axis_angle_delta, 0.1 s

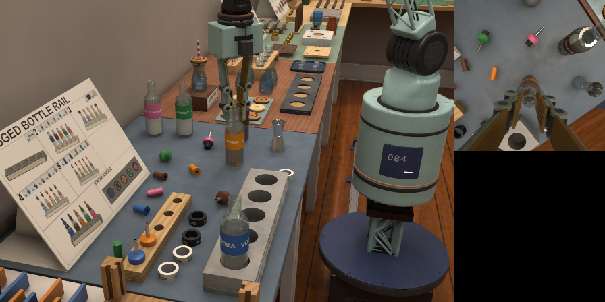R 485 -481 163, -1 0 -100, -70 71 0, 26. Base. Camera 1703 -175 665, -87 -23 -44, -26 97 0

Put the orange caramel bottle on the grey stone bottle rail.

position: 0.0 0.0 0.2; rotation: -0.72 -0.69 -0.05 0.1; gripper: 1.4
base: 0.0 0.0 0.0
